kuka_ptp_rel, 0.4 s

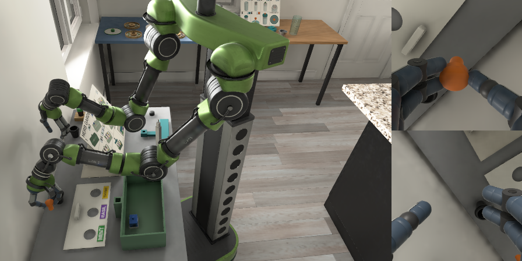R joints 4 18 116 -30 -103 -146, 552 -304 1042, 1 0 -100, -61 79 0, 53, tips 0 -36 145, 12 34 147, -12 34 147. L joints -27 33 76 -24 -75 -142, 664 -25 950, 1 -1 -100, 98 21 1, 21, tips 0 19 144, 12 -19 146, -12 -19 146. Torso joints 658. Base. Camera 613 828 1916, -44 -63 -64, -85 53 6

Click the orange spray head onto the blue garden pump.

R: PTP_REL {A1 0.03, A2 0.03, A3 -0.12, A4 0.04, A5 0.07, A6 0.02}
R: GRIP(53.6)
L: PTP_REL {A1 -1.36, A2 -13.06, A3 21.52, A4 -5.78, A5 -12.93, A6 5.71}
L: GRIP(5.7)
